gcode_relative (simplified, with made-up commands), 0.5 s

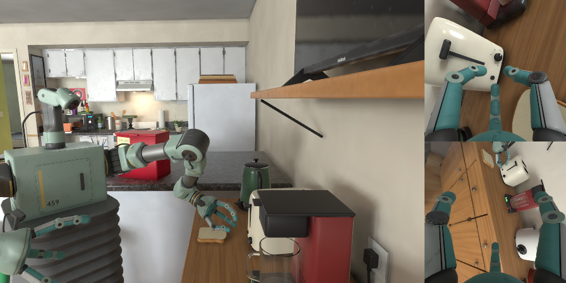R 441 -89 1055, 10 91 -40, 91 9 41, 142, tips 0 -82 147, 71 41 147, -71 41 147. L 431 458 936, 89 23 -39, 4 -91 -42, 36, tips 0 26 147, 22 -13 146, -22 -13 146. Camera 1073 -243 1397, -72 68 -16, 69 72 -1

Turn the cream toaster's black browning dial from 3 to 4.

T1 G91 G1 X-0.2 Y0.5 Z0.2
T2 G91 G1 X17.6 Y-3.0 Z-9.8
